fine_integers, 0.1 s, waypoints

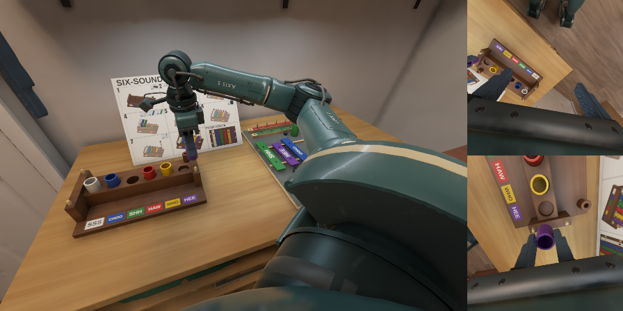R 455 -295 138, -1 1 -100, 87 -49 -1, 30. L 352 -2 369, 0 0 -100, 0 100 0, 110. Base. Head -48 38. Camera 87 -64 442, 52 -59 -62, -75 -67 0
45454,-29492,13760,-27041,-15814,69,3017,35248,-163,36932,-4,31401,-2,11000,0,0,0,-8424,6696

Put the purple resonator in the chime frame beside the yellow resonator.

47708,-27178,10674,-27028,-15826,162,2396,35266,-155,36929,-4,31410,-10,11000,52,15,3,-8404,6685
